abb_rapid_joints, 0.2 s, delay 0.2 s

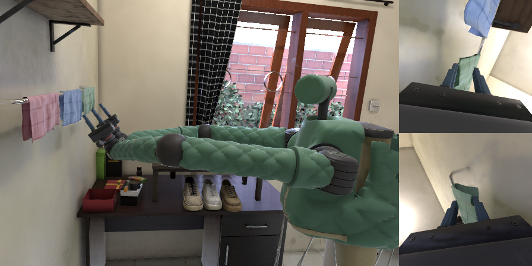R joints 86 30 -90 63 -81 -61 69, 1123 -206 1281, 55 15 82, 79 21 -57, 36. L joints 96 8 -111 61 -44 -88 29, 1079 -33 1271, 55 15 82, -79 -21 57, 36. Torso joints 630. Base. Camera 461 1174 1457, 9 -98 -19, -99 -10 6
T_ROB_R: MoveAbsJ [86.4,29.6,-89.7,63.0,-80.8,-60.6,68.8], vmax, fine, tool0;
T_ROB_R: g_MoveTo 35.7;
T_ROB_L: MoveAbsJ [96.5,8.4,-111.1,61.4,-43.6,-88.5,28.8], vmax, fine, tool0;
T_ROB_L: g_MoveTo 35.6;
Set_torso [629.8];
Set_base [0.0,0.0,0.0];

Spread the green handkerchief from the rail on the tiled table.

T_ROB_R: MoveAbsJ [87.1,28.7,-89.5,61.4,-80.7,-59.7,69.4], vmax, fine, tool0;
T_ROB_L: MoveAbsJ [97.5,7.9,-111.9,60.0,-42.3,-87.4,29.7], vmax, fine, tool0;
Set_torso [628.3];
Set_base [-0.1,0.0,0.0];
